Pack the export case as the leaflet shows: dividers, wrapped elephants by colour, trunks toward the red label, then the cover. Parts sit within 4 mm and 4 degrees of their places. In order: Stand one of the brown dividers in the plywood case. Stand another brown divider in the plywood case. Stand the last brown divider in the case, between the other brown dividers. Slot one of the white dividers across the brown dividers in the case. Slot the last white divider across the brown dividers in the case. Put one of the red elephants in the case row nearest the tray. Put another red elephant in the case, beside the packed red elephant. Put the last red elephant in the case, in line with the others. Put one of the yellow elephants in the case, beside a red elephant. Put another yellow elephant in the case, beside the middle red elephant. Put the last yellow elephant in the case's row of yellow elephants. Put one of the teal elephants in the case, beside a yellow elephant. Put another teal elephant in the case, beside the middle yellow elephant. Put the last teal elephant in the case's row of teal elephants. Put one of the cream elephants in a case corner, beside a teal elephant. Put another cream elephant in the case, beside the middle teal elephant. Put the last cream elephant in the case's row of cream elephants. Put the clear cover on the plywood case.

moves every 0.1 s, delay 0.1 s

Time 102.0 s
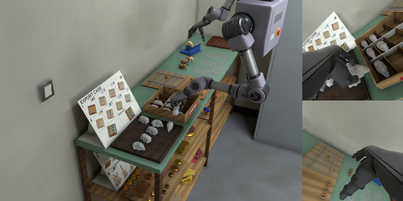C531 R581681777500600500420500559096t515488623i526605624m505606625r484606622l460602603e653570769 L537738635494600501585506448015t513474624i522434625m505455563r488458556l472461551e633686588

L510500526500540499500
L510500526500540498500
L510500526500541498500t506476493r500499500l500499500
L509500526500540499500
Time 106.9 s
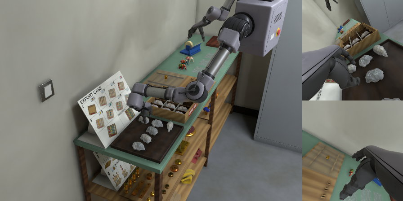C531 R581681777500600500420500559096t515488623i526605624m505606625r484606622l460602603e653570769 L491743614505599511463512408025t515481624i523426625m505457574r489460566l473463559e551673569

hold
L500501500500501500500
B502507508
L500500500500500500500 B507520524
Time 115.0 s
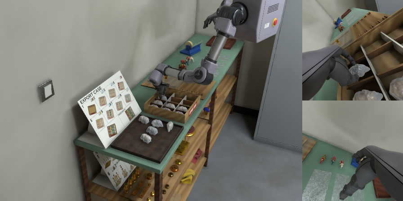C531 R616681833500600500430500572096t515488623i526605624m505606625r484606622l460602603e686570813 L517755700499600503467503406016t515473624i523430625m505455562r488457555l472460550e571685634

Lt500501500i500499500
hold
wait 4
L499500499
hold
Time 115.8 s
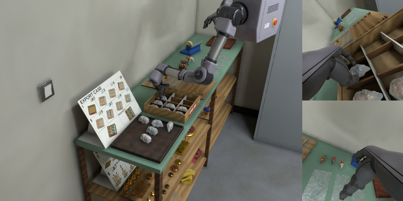C531 R616681833500600500431500572096t515488623i526605624m505606625r484606622l460602603e686570813 L517755700499600503467503406017t515474624i523429625m505455562r488457555l472460550e571685633

Lt500501500m500500501r500501501l500500501
hold
hold
L500490500
L500480498500499500500
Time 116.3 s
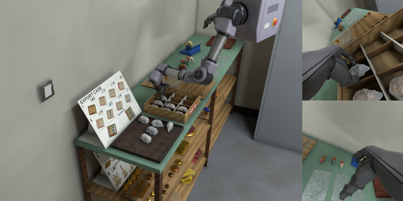C531 R616681833500600500431500572096t515488623i526605624m505606625r484606622l460602603e686570813 L517755700499600503467503406018t514474624i523428625m505455563r488458556l472460551e571684633

L497473487500493500500t500503500m500501504r500501503l500502503
L496473475500485500500t500505500i500498500m500500506r500501505l500501504
L495481467500475499500t500506500i500497500m500500506r500502506l500501504
L495492465501466499500i500498500m500500505r500501506l500501504
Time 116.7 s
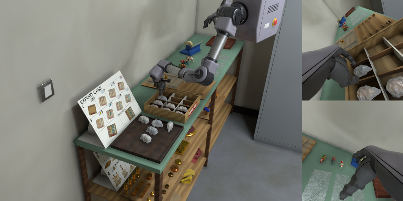C531 R616681833500600500430500572096t515488623i526605624m505606625r484606622l460602603e686570813 L516744693498600502481502402021t514478624i523427625m505455568r488459560l473461555e570675615

L495499464502461500500t501502500m500501504l500501504
L495500464502461500500m500501504r500500503l500501503
L494500466502461500500
L494500466502460501500
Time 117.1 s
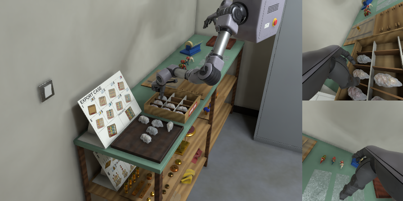C531 R616681833500600500430500572096t515488623i526605624m505606625r484606622l460602603e687570813 L513743678498600503536503407024t515481624i523426625m505456573r489460565l473462559e576665599

L495501466501461502500
L496502466501462502500
L495502466501461502500
L495501465500460501500
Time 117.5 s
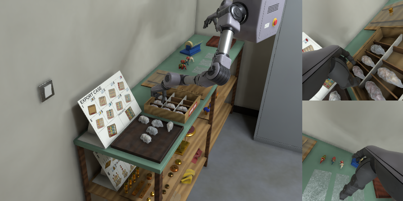C531 R616681833500600500430500572096t515488623i526605624m505606625r484606622l460602603e686570813 L511742664495600503580506440025t515481624i523426625m505456574r489460566l473462559e585663594

L494501465500460501500
L493501465500460502500
L494501465499461502500
L494501465499460502500
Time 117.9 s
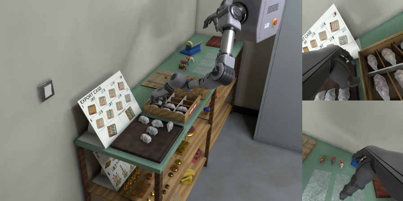C531 R616681833500600500431500572096t515488623i526605624m505606625r484606622l460602603e686570813 L508743649493600501600507493025t515481624i523426625m505456574r489460566l473462559e588663593

L493501465499460502500
L494501465499460501500
L494501465498461501500
L494501465498461501500
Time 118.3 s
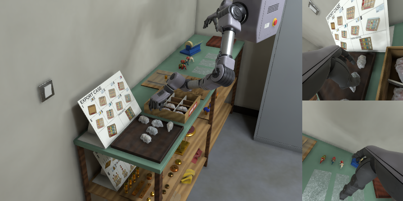C531 R616681833500600500431500572096t515488623i526605624m505606625r484606622l460602603e686570813 L506743635492600496587509548025t515481624i523426625m505456574r489460566l473462559e587667597

L494501465498460501500
L494501465498461500500
L493503463498463500500
L493506463498468500500
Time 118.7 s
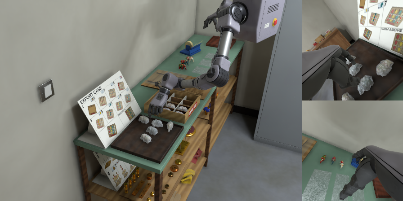C531 R616681833500600500431500572096t515488623i526605624m505606625r484606622l460602603e686570813 L503743620494599491548510587025t515481624i523426625m505456574r489460566l473462559e579668601

L496512472498479499500
L498515483499490499500
L500511494499497500500
hold
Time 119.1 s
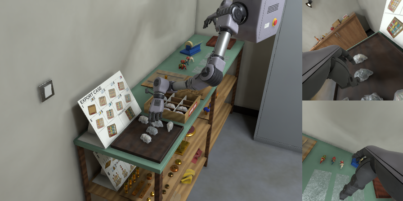C531 R616681833500600500431500572096t515488623i526605624m505606625r484606622l460602603e686570813 L501748610497599489524511596025t515481624i523426625m505456574r489460566l473462559e576671605

hold
hold
L500508500
L500516500
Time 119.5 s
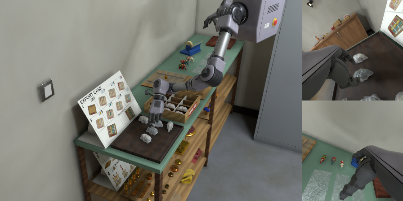C531 R616681833500600500431500572096t515488623i526605624m505606625r484606622l460602603e686570813 L501748610497599488524512596025t515481624i523426625m505456574r489460566l473462559e577672606

L500519500
L500517500t500499500
L500510500t500496500i500504500
L500504500
